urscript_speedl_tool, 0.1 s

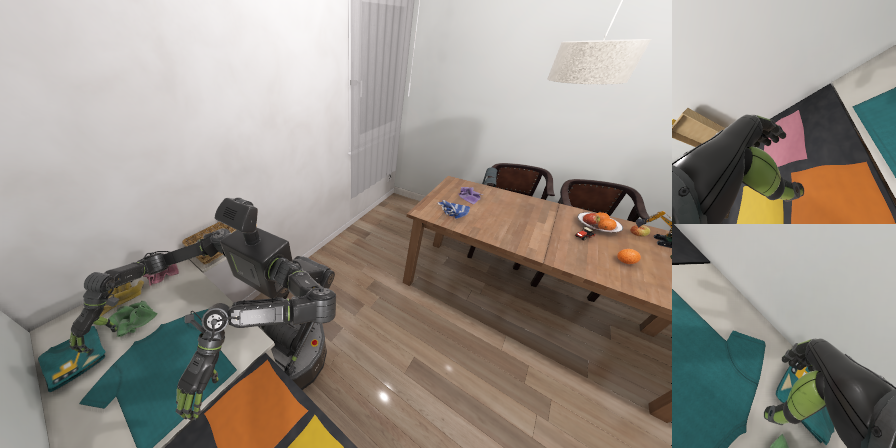R -907 862 518, 0 100 1, -47 1 -88, 74, tips 15 4 125, 21 92 126, 4 94 125, -12 95 122, -28 96 107. L -401 778 298, 1 99 -14, 42 12 90, 74, tips 15 -4 125, 21 -92 125, 4 -94 125, -12 -95 121, -28 -96 107. Base. Camera 1774, -2 58 81, 100 4 0

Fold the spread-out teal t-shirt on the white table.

speedl(in_tool([0.028, 0.047, 0.034, -0.02, -0.03, -0.09]), a=5) # right
rq_move(60) # right
set_thumb([0.000, 0.000, 0.000]) # right
set_index([0.000, 0.000, 0.000]) # right
set_middle([0.000, 0.000, 0.000]) # right
set_ring([0.000, -0.016, 0.000]) # right
set_little([0.001, -0.005, 0.009]) # right
speedl(in_tool([0.077, -0.050, 0.074, 0.10, 0.03, 0.59]), a=5) # left
rq_move(55) # left
set_thumb([0.000, 0.044, -0.004]) # left
set_index([0.000, -0.014, 0.002]) # left
set_middle([0.000, 0.000, 0.000]) # left
set_ring([0.000, 0.009, 0.000]) # left
set_little([0.000, 0.000, 0.000]) # left
set_base([0.000, 0.000, 0.00])
